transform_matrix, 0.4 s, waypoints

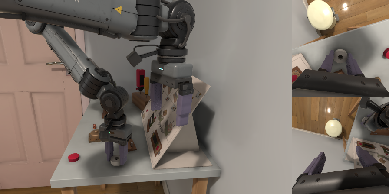R 253 -240 240, 0 0 -100, 0 100 0, 94. L 181 -71 25, 0 0 -100, -62 78 0, 40. Base. Camera -11 -576 414, 49 82 -31, 86 -51 2
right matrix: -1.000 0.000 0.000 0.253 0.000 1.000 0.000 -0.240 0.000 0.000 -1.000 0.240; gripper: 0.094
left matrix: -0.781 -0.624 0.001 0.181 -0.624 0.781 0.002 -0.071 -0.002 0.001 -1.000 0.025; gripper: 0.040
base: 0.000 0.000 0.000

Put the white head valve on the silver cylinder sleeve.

right matrix: -1.000 0.000 0.000 0.253 0.000 1.000 0.000 -0.240 0.000 0.000 -1.000 0.239
left matrix: -0.781 -0.624 0.000 0.193 -0.624 0.781 0.003 -0.034 -0.002 0.003 -1.000 0.069; gripper: 0.030
